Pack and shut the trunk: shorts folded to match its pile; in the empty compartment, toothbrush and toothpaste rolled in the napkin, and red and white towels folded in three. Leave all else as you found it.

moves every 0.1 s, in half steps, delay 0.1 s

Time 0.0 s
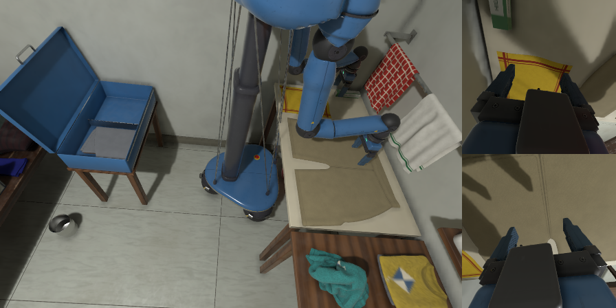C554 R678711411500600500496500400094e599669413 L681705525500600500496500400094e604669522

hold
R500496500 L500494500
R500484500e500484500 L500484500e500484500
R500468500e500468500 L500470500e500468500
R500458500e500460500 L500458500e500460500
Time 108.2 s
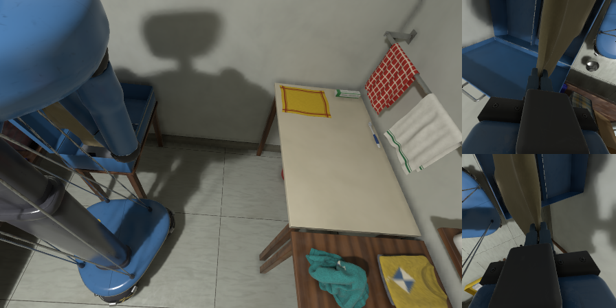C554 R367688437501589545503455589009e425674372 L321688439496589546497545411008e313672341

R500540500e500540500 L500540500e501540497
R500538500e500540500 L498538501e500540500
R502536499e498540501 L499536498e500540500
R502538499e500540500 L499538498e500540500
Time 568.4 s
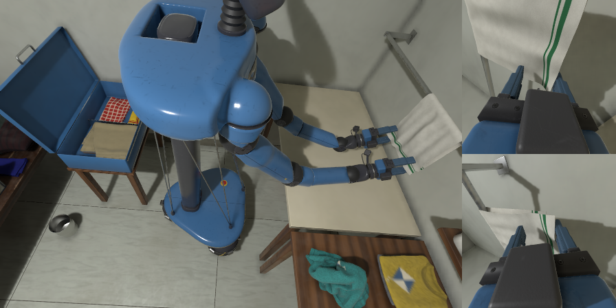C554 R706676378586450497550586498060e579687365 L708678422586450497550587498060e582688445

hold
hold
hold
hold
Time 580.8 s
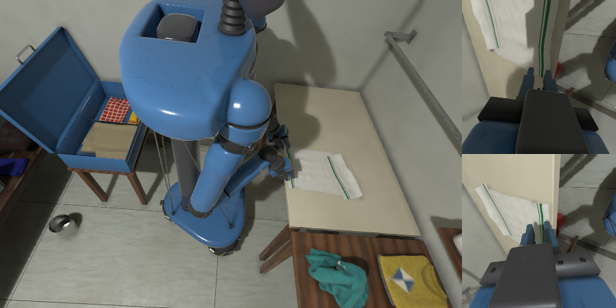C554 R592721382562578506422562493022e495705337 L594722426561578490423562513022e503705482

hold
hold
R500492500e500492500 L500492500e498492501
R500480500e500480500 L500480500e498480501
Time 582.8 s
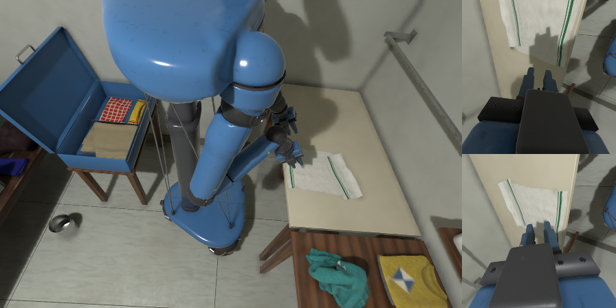C554 R592694382561579505421562493022e495678337 L594694426561579490422561513022e503678481

R526510498501506511518 L526510498501496511518
R553522498499510521500 L554522496501490520500
R565524497499510525500 L564526495503488523500
R565524497501510524500 L564526495504490525500
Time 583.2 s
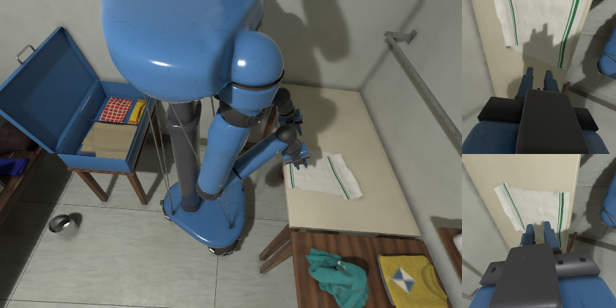C554 R599697382553585502415553497022e502681344 L601697426553584493416554510033e509680474

R562524498501510524500 L563522496503490523500
R557524498499510525500 L558522496503490523500
R555530497498506528500 L554530496503494528500
R553540498500502531500 L551540495502498530500
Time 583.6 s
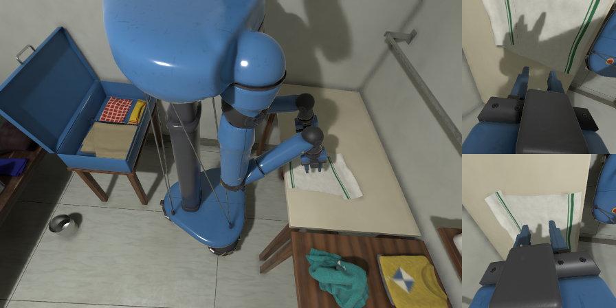C554 R615704381533594499406533504040e527682357 L616704424533594499406533504040e532682458

R553544498503500532500 L551544495501498533500
R553544498502500530500 L551544495501500533500
R553542498500500531500 L551542495500500531500
R547538499502500530500 L545538496501500529500
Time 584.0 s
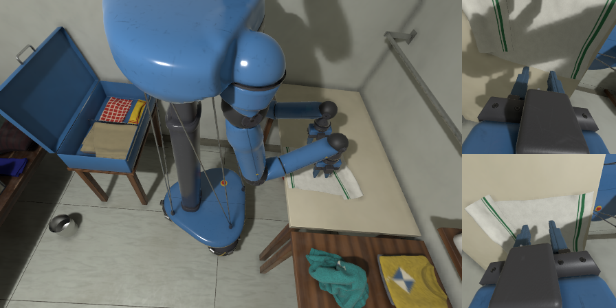C554 R627715381508600499400508504040e548678361 L628715423508600500400508504040e551678451

R526520498502500517500 L526522498500500518500
R506504499500500504500 L507504501
hold
L496496500
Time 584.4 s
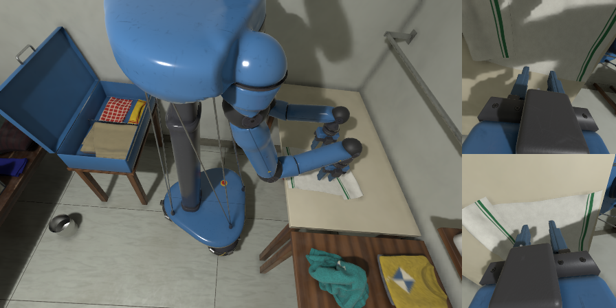C554 R631718381500600500400500504040e554675362 L632718423500600500400500504040e558676450

hold
hold
R504502500 L502502499
L502502499
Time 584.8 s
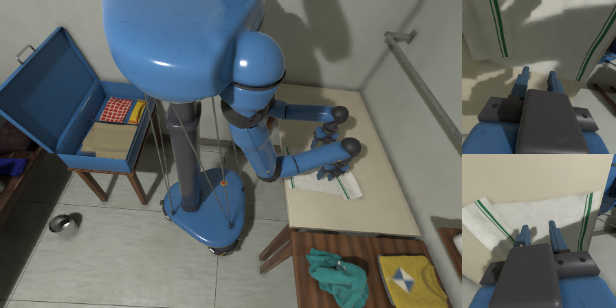C554 R630717381500600500400500504040e554675362 L631717423500600499400500504040e558676450

hold
hold
R497516499500502500500 L502514499500502500500
R499532498 L504530498
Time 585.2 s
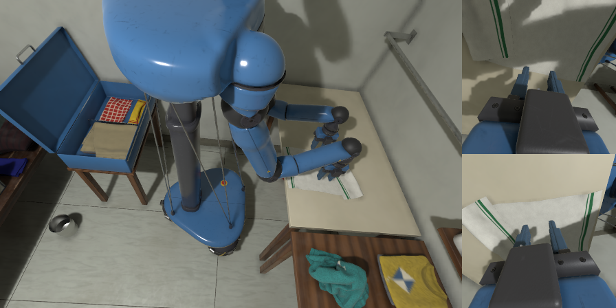C554 R631718381500600500400500504040e554675362 L632718423500600500400501504040e558676450

R499536498500504500500 L504538498500504500500
R500536500500504500500 L505538497500504500500
R499536498500504500500 L504536498500504500500
R497534499 L504532498500504500500
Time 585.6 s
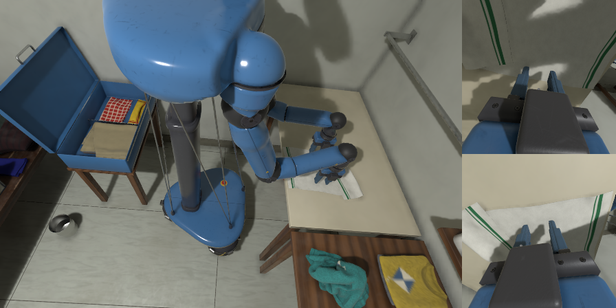C554 R630727380500600500400500507040e553676362 L633728422500600500400500507040e558676450

R497524499500502500500 L502522499
R500512500 L500512500
R500506500 L500508500
R500506500 L500506500
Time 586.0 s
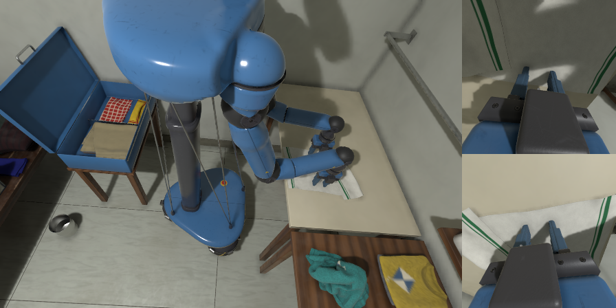C554 R630731380500600500400500508040e553676362 L633731422500600500400500508040e558676450

R500508500 L500506500
R500506500 L500506500
L500504500
hold
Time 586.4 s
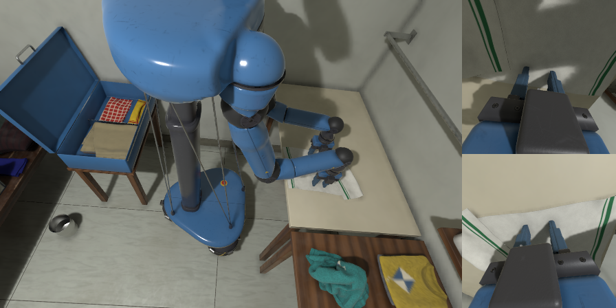C554 R630732380500600500400500508040e553676362 L633732422500600500400500508040e558676450

hold
R500504500500500500497 L500504500500500500497
hold
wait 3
R500502500500500500497 L500504500500500500497
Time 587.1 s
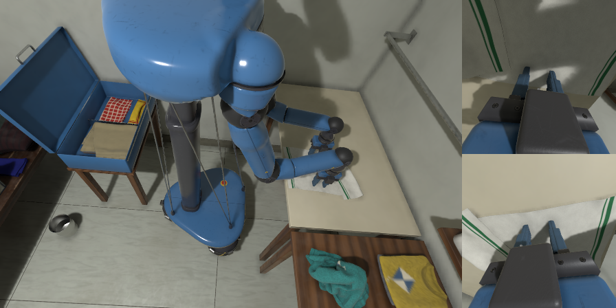C554 R630732380500600500400500508037e553676362 L633732422500600500400500508037e558676450

hold
R500504500500500500497 L498504501500500500497
hold
R500502500500500500497 L500504500500500500497
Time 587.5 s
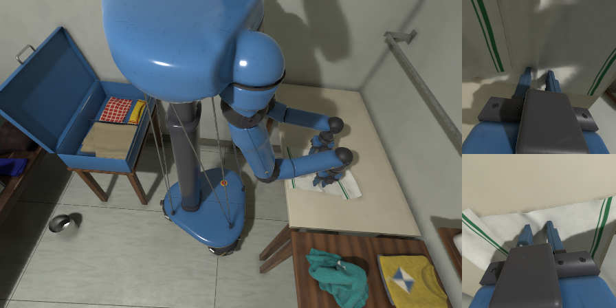C554 R630732380500600500400500508032e553676362 L633732422500600500400500508032e558676450

hold
R500504500500500500497 L500504500500500500497
hold
R500502500501500502497 L500504500500500500497
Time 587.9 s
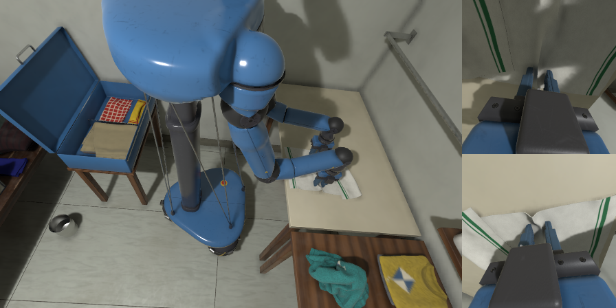C554 R630732380500600500400500508026e552676362 L633732422500600500400500508026e558676450

hold
R500504500500500500497 L500504500500500500497
hold
R500502500500500500497 L498504501500500500497
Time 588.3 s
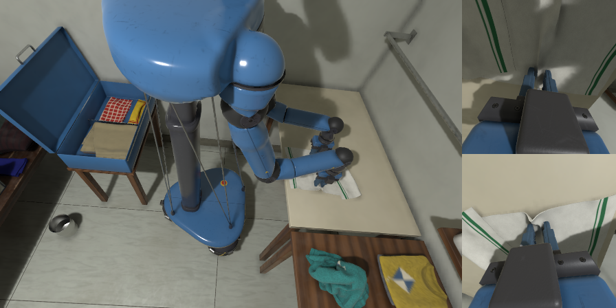C554 R630732380500600500400500508021e553676362 L633732422500600500400500508021e558676450

hold
R500502500500500500497 L500504500498500501497
hold
R500502500500500500497 L500504500500500500497
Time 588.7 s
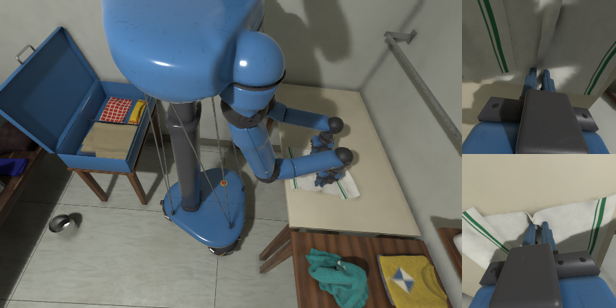C554 R630732380500600500400500508015e553676362 L633732422500600500400500508015e558676450

hold
R500502500500500500497 L500504500500500500497
hold
R500504500500500500497 L498504501500500500497
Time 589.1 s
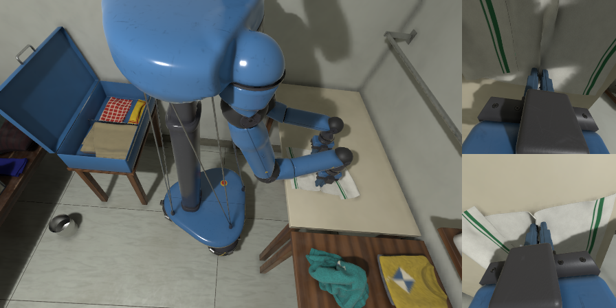C554 R630732380500600500400500508009e552676362 L633732422500600500400500508009e558676450

hold
R500502500501500502497 L500504500500500500497
hold
R502504499500500500500
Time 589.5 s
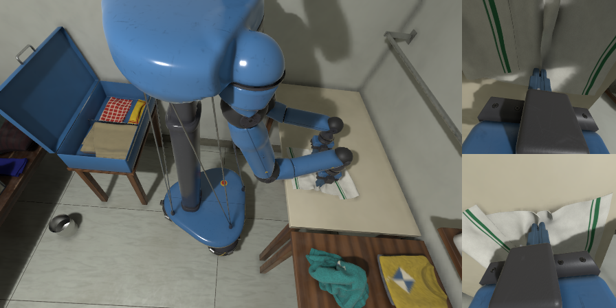C554 R630732380500600500400500508002e553676362 L633732422501600500400501508002e558676450

R502502499500500500506
hold
L500504500501500502506
hold
hold
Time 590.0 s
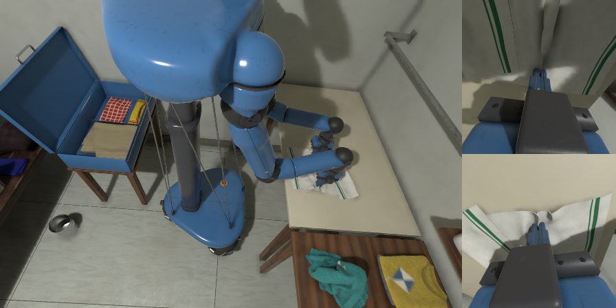C554 R630732380500600500400500508003e553676362 L633732422500600500400500508002e558676449

hold
R500502500
L500502500
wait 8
R500502500500500500490 L500502500500500500490
R500500500 L500500500
R500494500 L498494501
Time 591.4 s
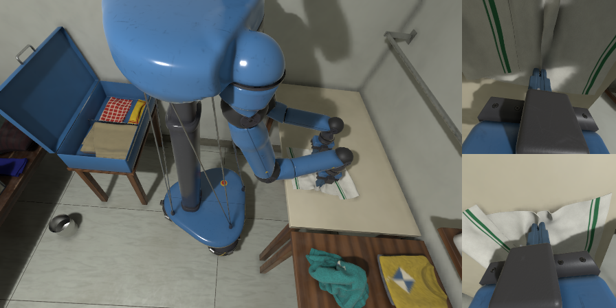C554 R630732380500600500400500508003e553676362 L633732422500600500400500508003e558676449

R500486500499500498500 L498486501499500498500
R499472498500500491500 L497472499498500492500
R497462499499498485500 L496462500497500486500
R495458498498498483500 L493458499498498483500
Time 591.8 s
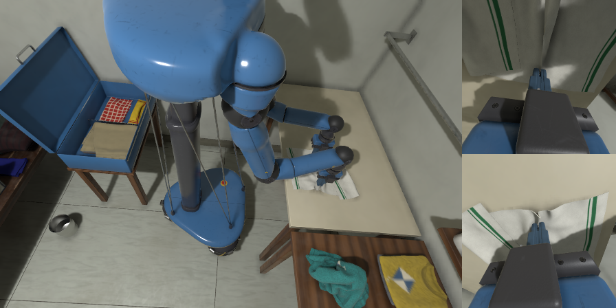C554 R630728380504600500400504508002e549677361 L633728422504600499400504508002e555677451

R495456498497500481500 L493456499499498480500
R494450496499500476500 L494452496499500476500
R491446496498498470500 L492446493499498471500
R490442494497498468500 L489442492497498468500
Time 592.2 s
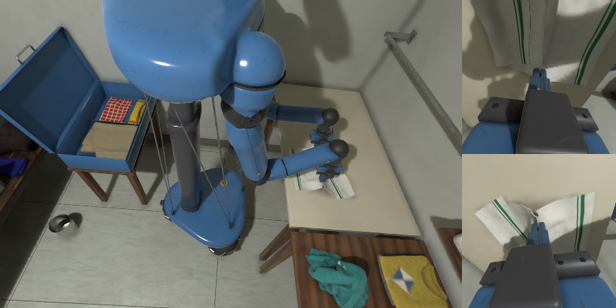C554 R629717379521598499403521507002e540680360 L631717422521598498403521507002e546680453

R489440492497498468500 L487440493498498465500
R487440493497498468500 L487440493499498467500
R487442493497498468500 L488442495497500468500
R489444492498500470500 L488444495499500471500
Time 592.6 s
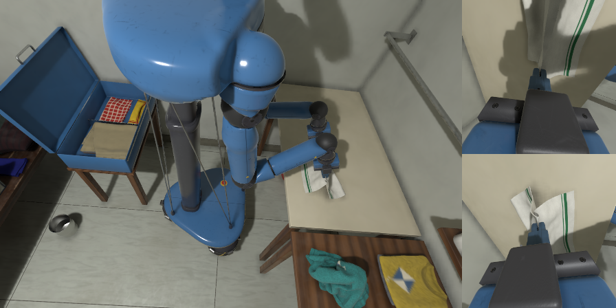C554 R626704378545589498411545505002e528682357 L629704420546589497411546505002e535682456

R489444492499500471500 L489446492498500474500
R489444492498500474500 L488446490498500474500
R488446490499500476500 L487444491499500476500
R487446491499500476500 L487444491499500476500
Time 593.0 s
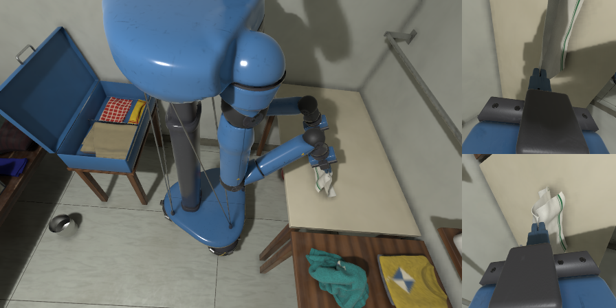C554 R624693376561579497421561505002e521683355 L626693418561579496421561504002e530682458

R487444493497500477500 L487446493498500474500
R487444493496500475500 L487446493498500474500
R487448493499500476500 L487448493500500478500
R493468495499500485500 L493468495500500487500
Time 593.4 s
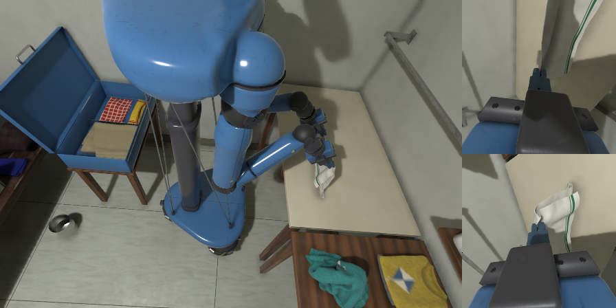C554 R620679374576565496435576503002e512682351 L623679416576565495436576504002e525683462

hold
L502500499
hold
hold
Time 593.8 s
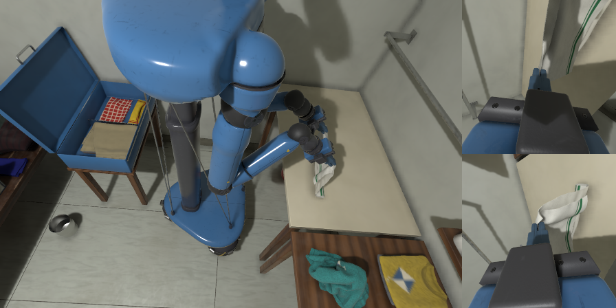C554 R620676374579562496439579503002e511682351 L622676416579561495439579504002e525683462

hold
hold
hold
hold
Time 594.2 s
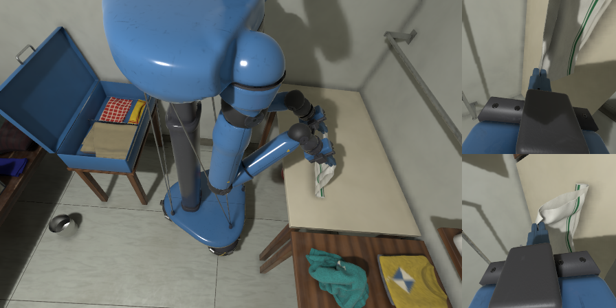C554 R620676374579562496439579503002e511682351 L622676416579562495439579504002e525683462

hold
hold
hold
B499501496
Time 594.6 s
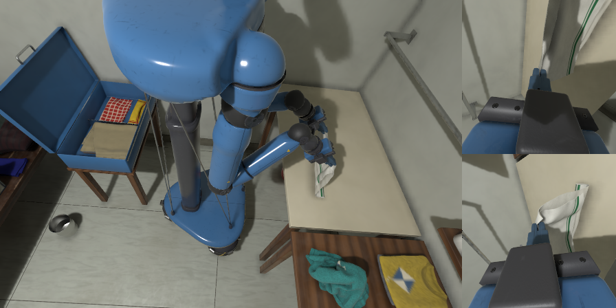C554 R620676374579562496438579503002e511682351 L622676416579562495439579504002e525683462

B497503486
B495505473
B493508461
B491510450
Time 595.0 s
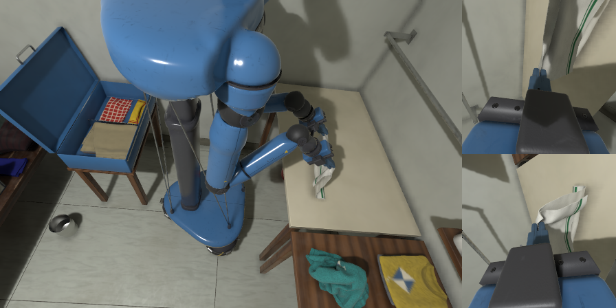C554 R617676368578562491439579507002e504682352 L621676410578562491439579507002e527683463

B489512440
B487514433
B487515429
B487514428
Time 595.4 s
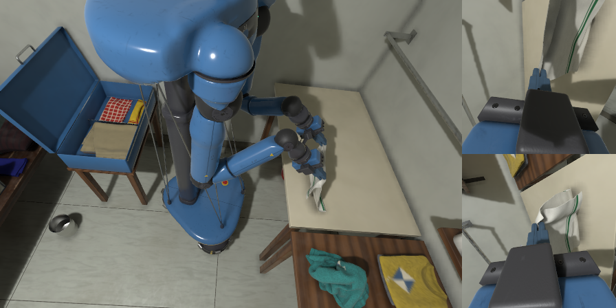C554 R602676354575562476441579518002e488682360 L615676394575562476441579519002e532683463

B487514429
B488514432
B489513438
B490511447
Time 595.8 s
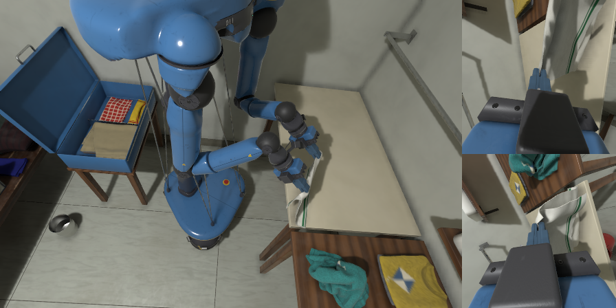C554 R583676340568562461447579530002e473682370 L604676377568561460447579531002e538683462

B492508458
B495505471
B497503483
B499501493
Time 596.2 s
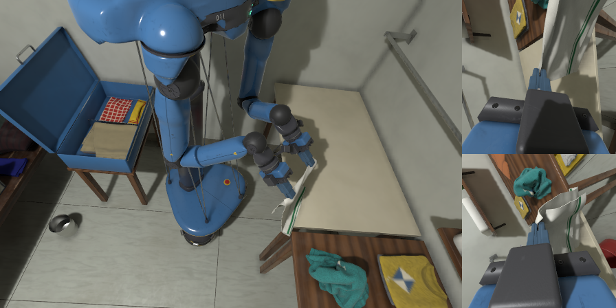C554 R571676335563561453450579536002e467682376 L596676369563561453451579537002e541683461

B499500494
B499500489
B497500482
B496500475
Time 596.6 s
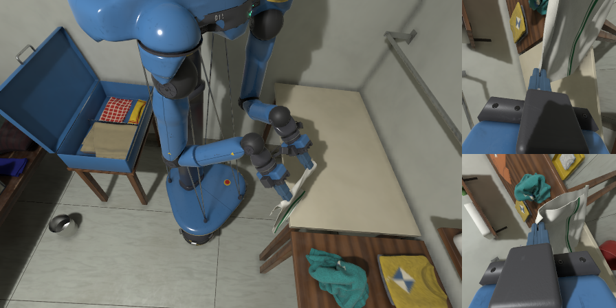C554 R568676333562562451451579538002e465682377 L594676366562562451452579538002e541683460

B495499469
B495499462
B494500456
B494500450
